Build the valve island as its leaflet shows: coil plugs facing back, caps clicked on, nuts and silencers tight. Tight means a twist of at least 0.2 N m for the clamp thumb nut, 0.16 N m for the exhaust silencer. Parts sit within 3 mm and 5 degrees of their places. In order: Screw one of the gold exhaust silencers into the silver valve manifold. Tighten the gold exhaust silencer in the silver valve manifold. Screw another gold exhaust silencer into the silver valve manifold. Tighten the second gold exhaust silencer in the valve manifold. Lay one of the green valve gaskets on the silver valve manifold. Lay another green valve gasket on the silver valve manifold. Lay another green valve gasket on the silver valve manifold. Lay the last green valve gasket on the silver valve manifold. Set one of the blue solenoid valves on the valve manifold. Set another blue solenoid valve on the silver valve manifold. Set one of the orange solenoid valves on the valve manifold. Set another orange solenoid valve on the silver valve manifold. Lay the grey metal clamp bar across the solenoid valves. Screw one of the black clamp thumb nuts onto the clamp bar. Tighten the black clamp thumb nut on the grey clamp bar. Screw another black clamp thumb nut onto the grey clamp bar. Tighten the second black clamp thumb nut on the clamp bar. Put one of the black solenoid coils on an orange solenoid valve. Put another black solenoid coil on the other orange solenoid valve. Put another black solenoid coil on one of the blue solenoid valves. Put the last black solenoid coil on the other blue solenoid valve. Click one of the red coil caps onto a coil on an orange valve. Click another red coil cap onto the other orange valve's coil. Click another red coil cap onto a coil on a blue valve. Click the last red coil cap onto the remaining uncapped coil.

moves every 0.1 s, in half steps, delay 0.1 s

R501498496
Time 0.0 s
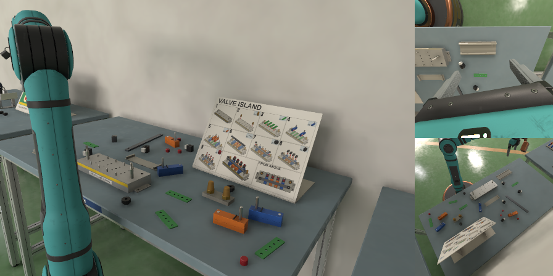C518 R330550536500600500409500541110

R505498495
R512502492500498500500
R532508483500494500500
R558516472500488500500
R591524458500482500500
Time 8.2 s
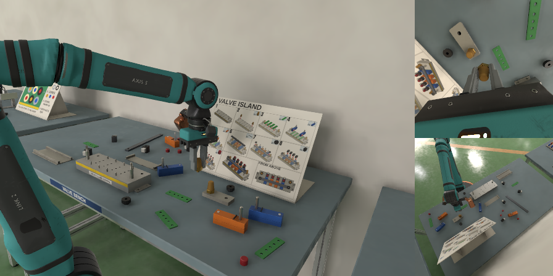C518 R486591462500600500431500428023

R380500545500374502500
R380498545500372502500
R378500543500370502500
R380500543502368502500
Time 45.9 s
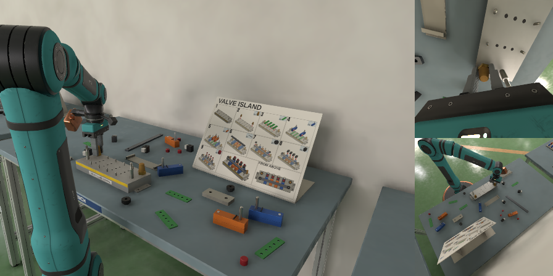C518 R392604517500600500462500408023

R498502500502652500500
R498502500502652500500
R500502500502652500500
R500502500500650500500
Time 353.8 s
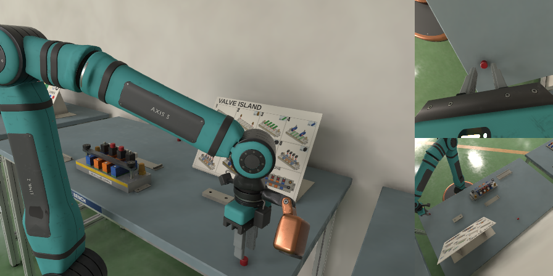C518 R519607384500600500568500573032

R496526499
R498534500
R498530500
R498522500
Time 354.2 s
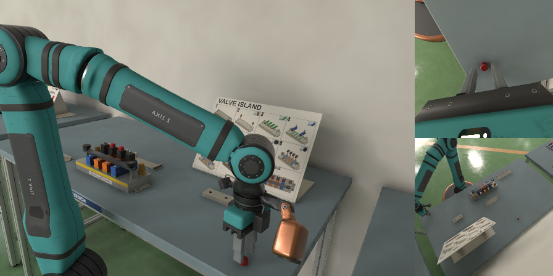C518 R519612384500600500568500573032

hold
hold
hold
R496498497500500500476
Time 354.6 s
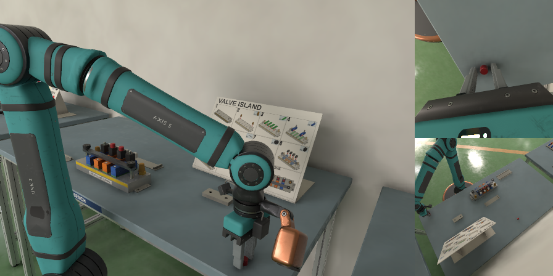C518 R519614385500600500568500573032

hold
hold
R498498500
hold
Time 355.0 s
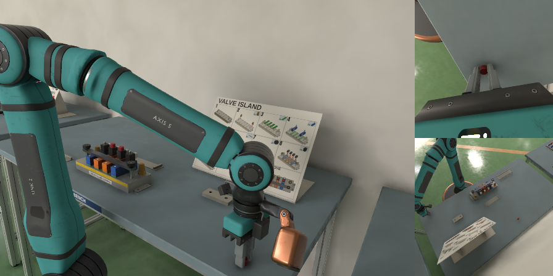C518 R519614384500600500568500573017

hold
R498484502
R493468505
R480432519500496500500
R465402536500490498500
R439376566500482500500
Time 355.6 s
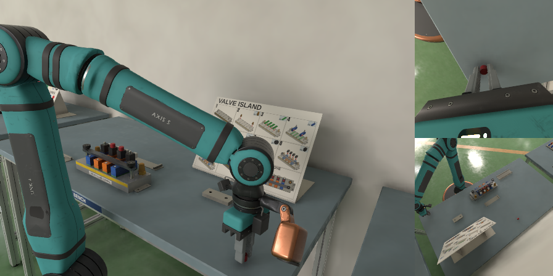C518 R518608386500600500567500574017

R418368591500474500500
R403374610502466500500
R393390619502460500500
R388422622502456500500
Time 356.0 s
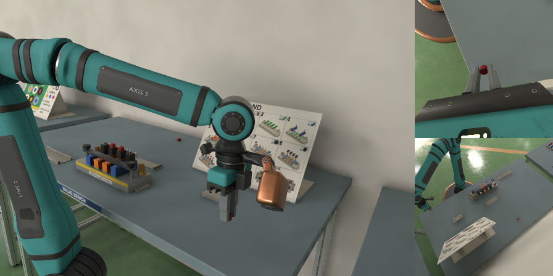C518 R506588400501600499556501583018

R388450622502452502500
R393476621502450502500
R397490617504448503500
R400498612504446503500
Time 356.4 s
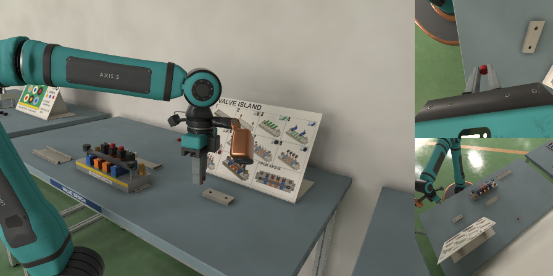C518 R489580420501600498533501594017

R406500605504446503500
R410502602502446502500
R415502596502446500500
R418500595504444501500
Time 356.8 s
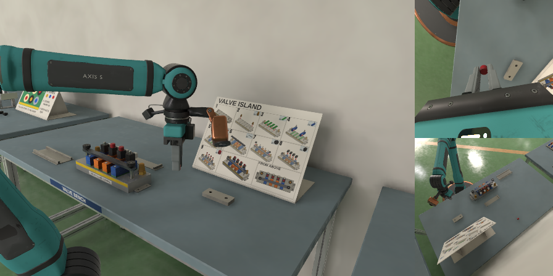C518 R474580437500600499504501600017

R418500593504444503500
R420500591504444503500
R420500591502446502500
R420500591502446502500
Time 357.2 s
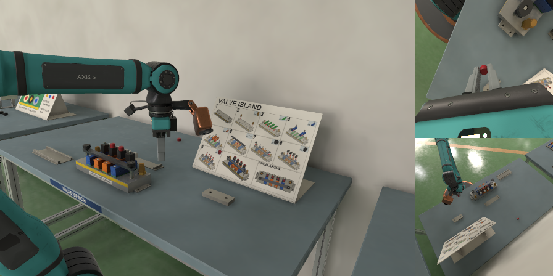C518 R461580452501600499473501596017

R420500593502446502500
R420502593502444502500
R417502597502444502500
R415500598502446502500
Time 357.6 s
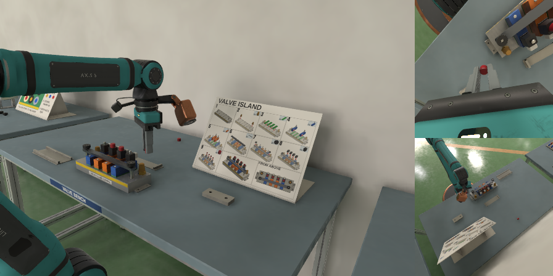C518 R448580467501600499446501584017

R415500596502450502500
R421500589502456502500
R436502572502466502500
R456502551502476502500
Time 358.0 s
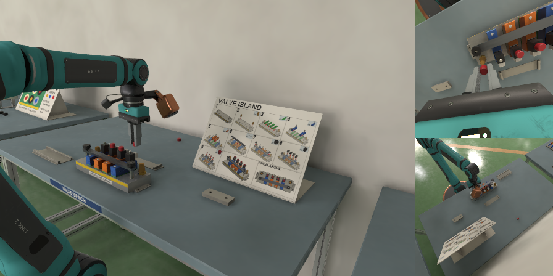C518 R436580482501600499425501566017

R474502530502486502500
R489504514
R495514505
R498530502
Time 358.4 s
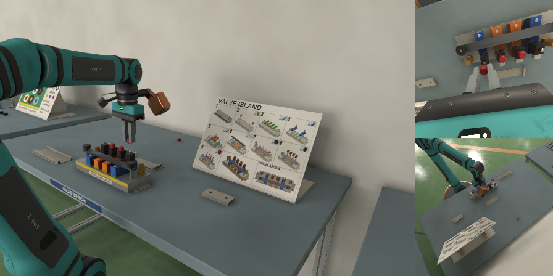C518 R431580487500600500420500560017

R498536500
R500530500
R500518498
hold
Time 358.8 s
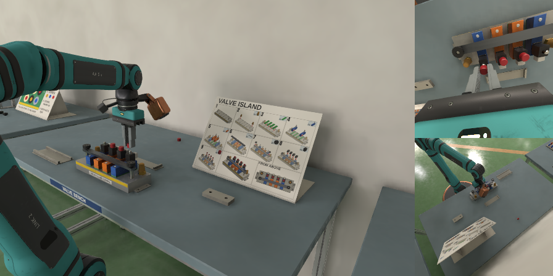C518 R431585487500600500420500560017

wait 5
R500500498
hold
hold
hold
hold
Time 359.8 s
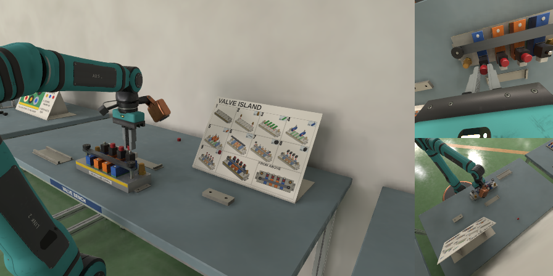C518 R432586487500600500420500560017

R500502500
R498504500
R498508500
R498510498
R500512498
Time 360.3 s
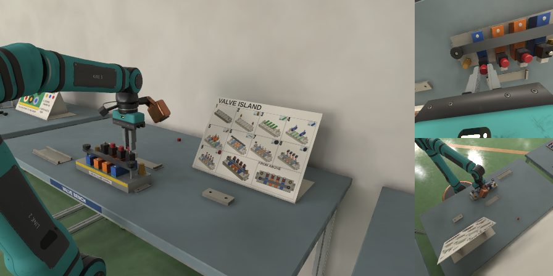C518 R431587487500600500420500560017

R500512498
R500512498
R500512498
R500512500
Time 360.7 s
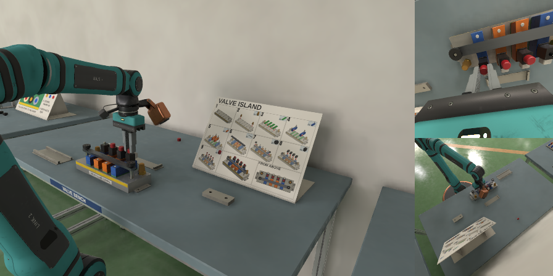C518 R432590487500600500420500560017

R500512500
R498512500
R498514498
R500508498
R500504498
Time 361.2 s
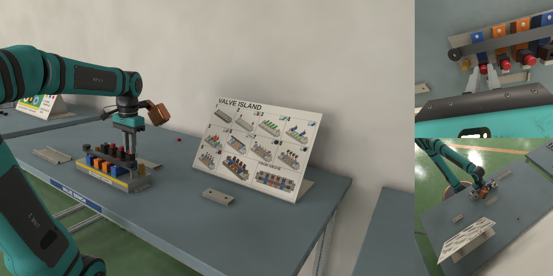C518 R431590487500600500420500560017

R500498498
R500496498
R500494498
R500492498
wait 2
R500494498500500500511
hold
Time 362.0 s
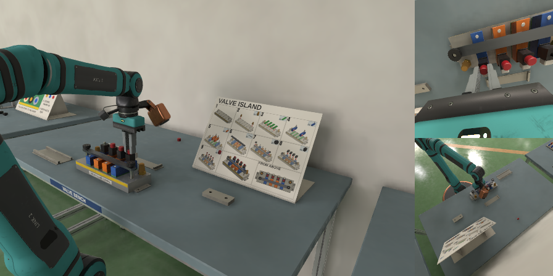C518 R431590487500600500420500560019

R500484500
R500472502
R502456513502498498500
R507448528
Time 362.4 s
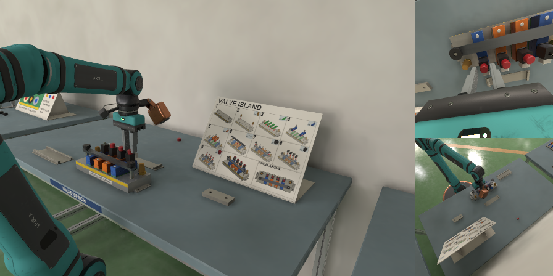C518 R432587487500600500420500560028

R519458560507494495500
R529474595509492494500
R540490627514488490500
R544498648516488489500
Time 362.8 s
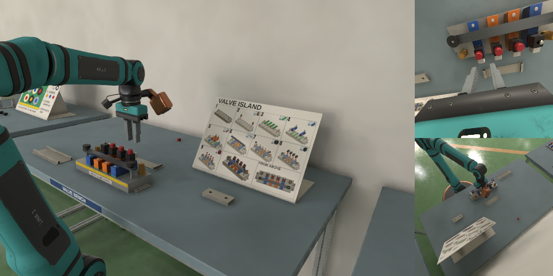C518 R435581497502600504418500557028

R548498659518486489500
R549498664518486489500
R549498664520484489500
R549498664520484489504
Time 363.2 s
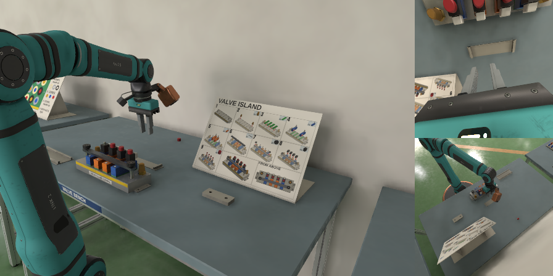C518 R443581523508599513414500551028

R547498663520484489500
R547496663520486489500
R547496663522486490500
R549496664522486492500
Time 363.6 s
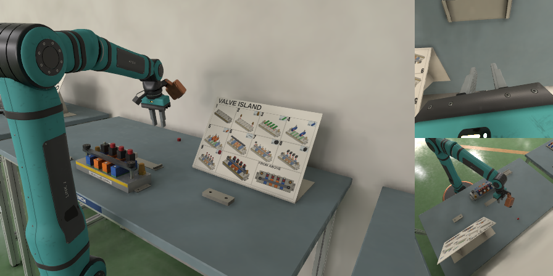C518 R451581549511597523410500543032

R549496664522484492500
R549498664522484492500
R547508655522486492500
R541522644521486494500
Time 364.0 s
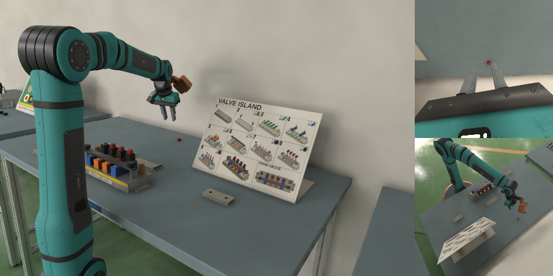C518 R459581575513593535406500535032

R534552616517490495500
R527578588513492496500
R517598554509496498500
R509602528
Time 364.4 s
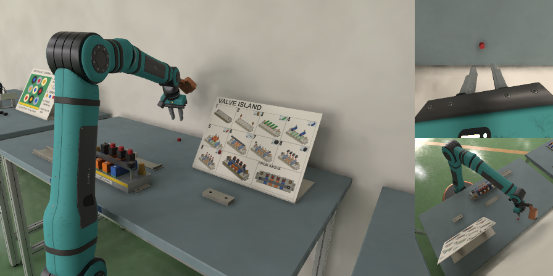C518 R464589594513589543405500530032

R502590511504498499500
R500570502
R498546498
R498524498
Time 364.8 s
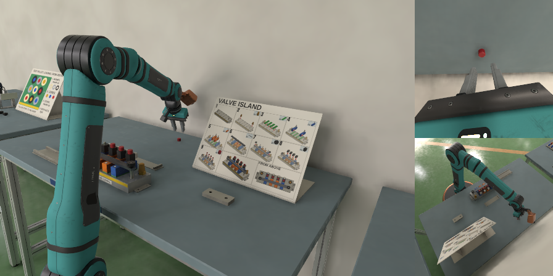C518 R465604596514588545404500529032

hold
R500502498
hold
hold
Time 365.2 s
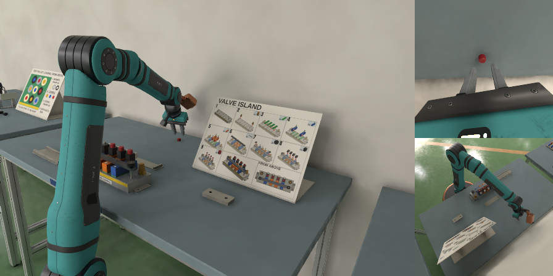C518 R465606596514588545404500529032

R500498498
hold
R500506498
R500514498
R500526498
R500532498
